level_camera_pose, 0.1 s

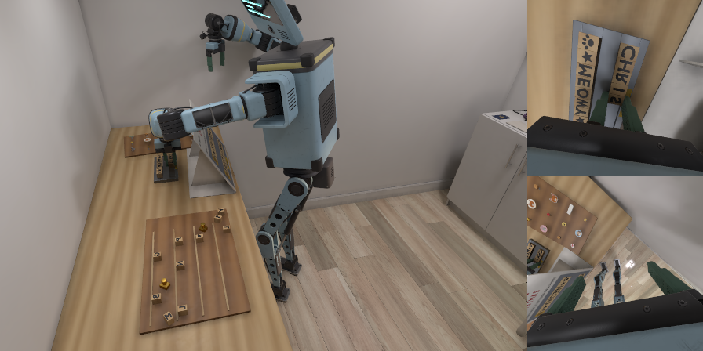R -229 493 1729, 0 100 0, 40 0 92, 110. L -409 821 1314, 1 100 0, 97 -1 25, 24. Base. Camera 849, 1 56 83, 100 -2 0
R443623682500600500540500592110 L398705579501600500597499525024 B500500500

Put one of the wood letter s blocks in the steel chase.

L398705579501600500597499525036
